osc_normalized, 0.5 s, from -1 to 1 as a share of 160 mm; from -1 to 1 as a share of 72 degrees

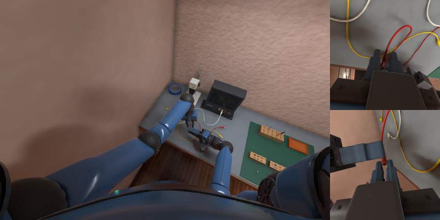R 459 -178 936, 62 72 -29, -19 -23 -96, 10. L 498 -182 938, -17 -22 -96, -21 -94 25, 22. Base. Camera 102 -2 1703, 56 -2 -83, -3 -100 0

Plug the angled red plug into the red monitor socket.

[0.000, 0.000, 0.000, 0.000, 0.000, 0.000, 1.00, 0.031, 0.061, 0.170, 0.000, 0.000, 0.000, 0.54, 0.000, 0.000, 0.000]
